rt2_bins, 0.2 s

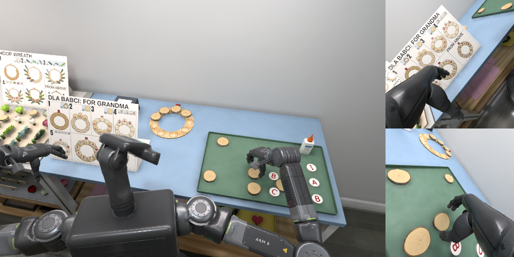R 313 -486 51, 1 1 -100, 97 22 1, 64, tips 15 7 124, 23 87 125, 6 87 125, -10 40 66, -22 39 59. L 338 308 146, 3 -3 -100, -79 61 -4, 96, tips 15 12 123, 21 -106 124, 4 -106 125, -13 -107 122, -28 -104 102. Base. Camera -246 -168 880, 70 -7 -71, -11 -99 -1

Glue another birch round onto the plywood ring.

0 127 127 128 128 128 128 83 128 128 128 128 128 128 128 128 128 128 128 128 128 128 128 128 128 128 128 128 128 0 128 128 128 128 128 128 128 128 128 128 128 128 128 128 128 128 128 128
